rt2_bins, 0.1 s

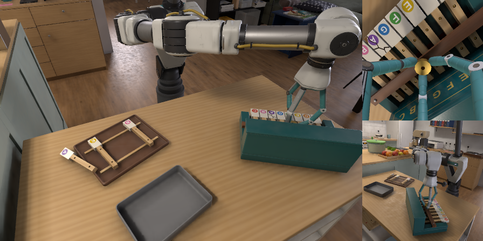R 689 157 76, -1 0 -100, 97 -23 0, 22, tips 0 -17 199, 15 9 199, -15 9 199. Base. Camera 1036 -367 536, -70 29 -65, 39 92 0

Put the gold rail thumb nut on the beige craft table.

0 129 128 135 128 128 128 245 128 128 128 128 128 128 128 128 128 128 128 128
